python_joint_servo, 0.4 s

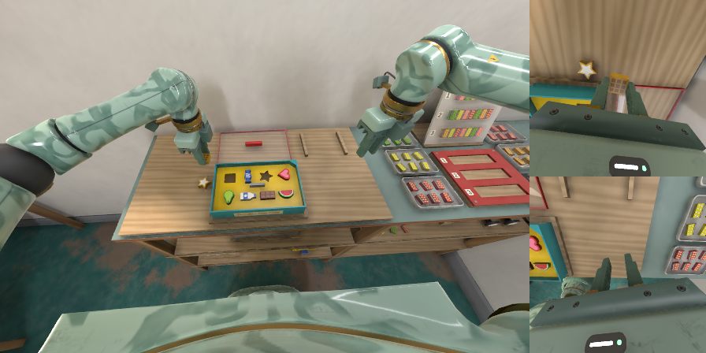R joints 103 62 -92 114 -124 110 3, 453 -293 147, 0 0 -100, 25 -97 0, 25. L joints 81 32 -74 94 114 -119 1, 522 155 78, 1 0 -100, 99 -14 1, 30. Torso joints 285. Base. Camera 159 -5 488, 56 -4 -83, -7 -100 0
right.servo_j([1.795, 1.079, -1.605, 1.992, -2.158, 1.914, 0.045])
right.gripper.move(0.025)
left.servo_j([1.408, 0.564, -1.290, 1.643, 1.991, -2.077, 0.011])
left.gripper.move(0.030)
torso.move(0.285)
base.move(0.000, 0.000, 0.000)

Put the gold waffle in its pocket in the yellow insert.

right.servo_j([1.795, 1.079, -1.605, 1.992, -2.159, 1.914, 0.045])
left.servo_j([1.529, 0.481, -1.404, 1.818, 2.106, -2.070, 0.409])
left.gripper.move(0.025)
